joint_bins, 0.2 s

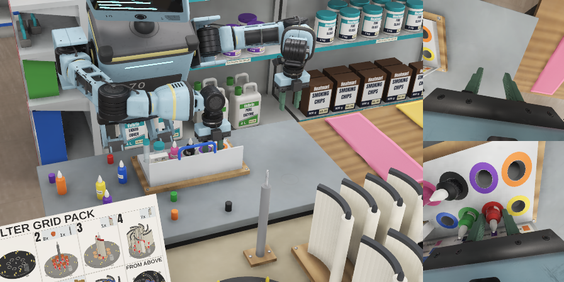R joints 119 -9 -94 79 -96 86 -92, 457 134 52, 10 0 -99, -1 100 0, 37. L joints 148 80 -105 115 100 -100 35, 412 429 169, 0 0 -100, 0 100 0, 45. Torso joints 375. Base. Camera 1914 -425 1142, -78 30 -55, 34 94 2

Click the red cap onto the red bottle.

132 129 132 130 132 132 129 87 128 128 128 128 128 128 128 103 128 128 128 128
